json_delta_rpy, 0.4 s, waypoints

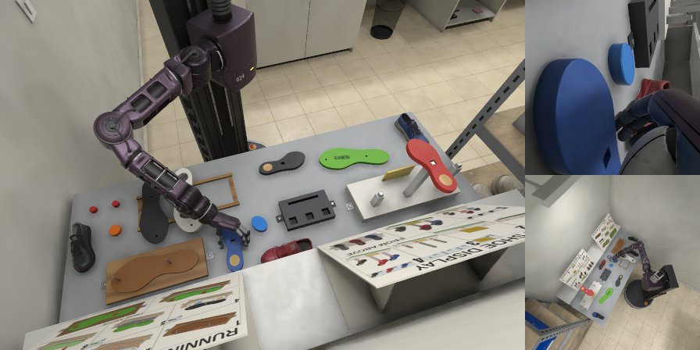R 443 -452 814, 50 -41 -76, 63 78 0, 62, tips 12 2 105, 17 77 106, 3 76 106, -10 77 103, -23 75 91. Base. Camera 718 -591 1640, -37 39 -84, 77 63 -4

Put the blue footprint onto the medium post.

{"arm": {"position": {"x": -0.1, "y": -0.1, "z": 0.5}, "rotation": {"roll": 0.0, "pitch": 0.1, "yaw": 0.0}, "grip": 0.61, "thumb": {"thumb_x": 0.1, "thumb_y": 6.8, "thumb_z": 0.0}, "index": {"index_x": 0.2, "index_y": -5.4, "index_z": -0.1}, "middle": {"middle_x": 0.0, "middle_y": -8.9, "middle_z": 0.0}, "ring": {"ring_x": 0.0, "ring_y": -7.1, "ring_z": 0.0}, "little": {"little_x": 0.0, "little_y": -11.2, "little_z": 0.8}}}
